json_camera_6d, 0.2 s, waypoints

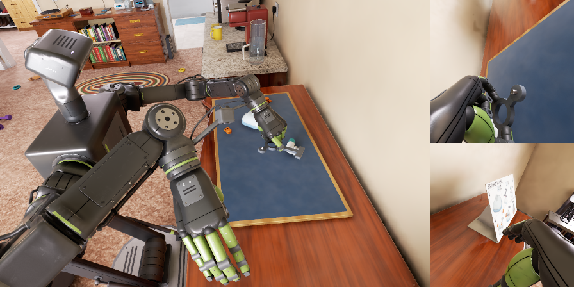R 28 162 423, 43 75 49, 17 47 -87, 96, tips 15 -12 123, 21 106 124, 4 106 125, -13 107 122, -28 104 102. L 199 8 858, 33 67 67, -43 -52 74, 27, tips 17 -18 107, 16 -76 108, 6 -44 64, -9 -41 57, -21 -40 52. Base. Camera 1619, -9 -75 -66
{"right": {"position": [0.028, 0.162, 0.423], "rotation": [0.885, -0.460, -0.076, 0.169, 0.469, -0.867], "gripper": 0.096, "thumb": [0.015, -0.012, 0.123], "index": [0.021, 0.106, 0.124], "middle": [0.004, 0.106, 0.125], "ring": [-0.013, 0.107, 0.122], "little": [-0.028, 0.104, 0.102]}, "left": {"position": [0.199, 0.008, 0.858], "rotation": [-0.842, 0.527, -0.120, -0.431, -0.522, 0.736], "gripper": 0.027, "thumb": [0.017, -0.018, 0.107], "index": [0.016, -0.076, 0.108], "middle": [0.006, -0.044, 0.064], "ring": [-0.009, -0.041, 0.057], "little": [-0.021, -0.040, 0.052]}, "base": [0.000, 0.000, 0.000]}

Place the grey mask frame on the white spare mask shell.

{"right": {"position": [0.028, 0.162, 0.423], "rotation": [0.885, -0.459, -0.076, 0.169, 0.469, -0.867], "gripper": 0.096, "thumb": [0.015, -0.012, 0.123], "index": [0.021, 0.106, 0.124], "middle": [0.004, 0.106, 0.125], "ring": [-0.013, 0.107, 0.122], "little": [-0.028, 0.104, 0.102]}, "left": {"position": [0.186, -0.034, 0.889], "rotation": [-0.689, 0.640, -0.339, -0.681, -0.413, 0.605], "gripper": 0.012, "thumb": [0.017, -0.028, 0.105], "index": [0.018, -0.067, 0.105], "middle": [0.006, -0.045, 0.063], "ring": [-0.010, -0.042, 0.057], "little": [-0.021, -0.040, 0.052]}, "base": [0.000, 0.000, 0.000]}
